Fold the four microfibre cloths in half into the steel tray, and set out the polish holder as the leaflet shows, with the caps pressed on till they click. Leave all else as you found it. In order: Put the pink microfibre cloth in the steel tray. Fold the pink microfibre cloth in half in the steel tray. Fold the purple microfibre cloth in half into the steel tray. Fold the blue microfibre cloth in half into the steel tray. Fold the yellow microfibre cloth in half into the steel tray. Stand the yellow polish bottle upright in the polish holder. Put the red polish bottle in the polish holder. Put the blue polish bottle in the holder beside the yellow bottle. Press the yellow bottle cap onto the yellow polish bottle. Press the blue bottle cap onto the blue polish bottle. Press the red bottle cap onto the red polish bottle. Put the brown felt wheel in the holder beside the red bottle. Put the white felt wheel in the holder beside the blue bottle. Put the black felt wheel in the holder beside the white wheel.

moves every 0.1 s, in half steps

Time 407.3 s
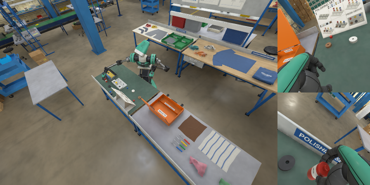C550 R298878657500600500421500439031t515523624i524569625m506569625r490543556l478542551e362850742 L512866630480598499543509590023t515479624i515427625m506457574r490460566l479461560e595867686

R544484464500492500500
R546488464500494500500
R546490464500494500500
R542494468500492500500
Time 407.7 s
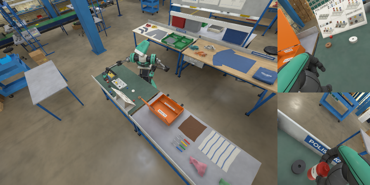C550 R308875650499600500424500435031t515523624i524569625m506569625r490543556l478542551e363851739 L512866630480598499543509590023t515479624i515427625m506457574r490460566l479461560e595867686

R541496470499492499500
R538498470499492499500
R538498470500492500500
R540498468500492500500
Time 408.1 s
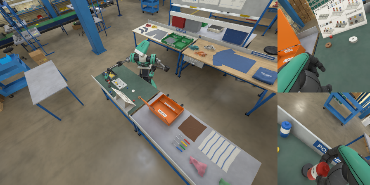C550 R316875643500600500428500431031t515523624i524569625m506569625r490543556l478542551e364853735 L512866630480598499543509590023t515479624i515427625m506457574r490460566l479461560e595867686

R541498467500492500500
R542498468500492500500
R542498468500492500500e505500483
R542498468500492500500
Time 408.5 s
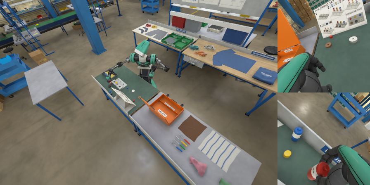C550 R325875636500600500432500427031t515523624i524569625m506569625r490543556l478542551e365854731 L512866630480598500543509590023t515479624i515427625m506457574r490460566l479461560e595867686

R541498470500492500500
R541500470500492500500
R540500471500492500500
R540498474500490500500
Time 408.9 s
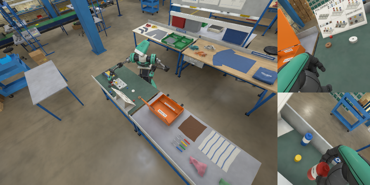C550 R334875630499600500437500423031t515523624i524569625m506569625r490543556l478542551e367855727 L512866630480598500543509590023t515479624i515427625m506457574r490460566l479461560e595867686

R540498477499490499500
R540498480499492499500
R539498481500492500500
R538500486500492500500
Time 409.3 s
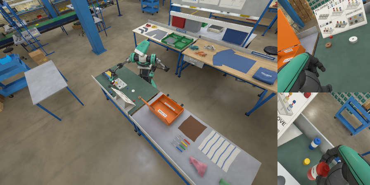C550 R342875625500600500442500419031t515523624i524569625m506569625r490543556l478542551e368857724 L512866630480598499543509590023t515479624i515427625m506457574r490460566l479461560e595867686

R538502488500494500500
R541506494500496500500
R542508498500496500500
R544512505500494500500t500516496m501493497
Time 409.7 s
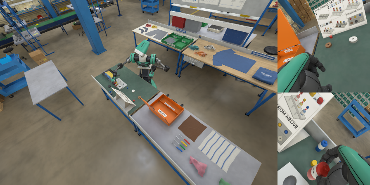C550 R351876623499600500445499416031t515523624i524569625m506569625r490543556l478542551e369858724 L512866630480598500543509590023t515479624i515427625m506457574r490460566l479461560e595867686

R547516508
R546518509501496499500
R546520512501496499500
R539516511500496500500
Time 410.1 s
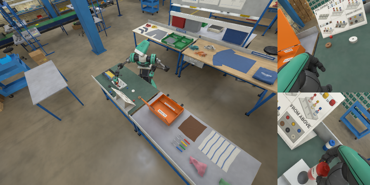C550 R361881625500600500448500415031t514523624i524569625m507569625r490543556l478542551e369861726 L512866630480598500543509590023t515479624i515427625m506457574r490460566l479461560e595867686

R527512509
R514506505
Rt502516496
hold
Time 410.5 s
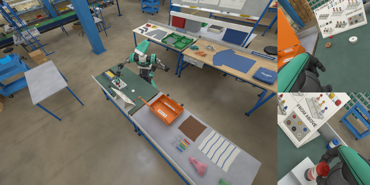C550 R365882627499600500449500414031t514523624i524569625m507569625r490543556l478542551e369862728 L512866630480598499543509590023t515479624i515427625m506457574r490460566l479461560e595867686

hold
R501500501
R500502500500498497500
R501504499
R500506500498500496500
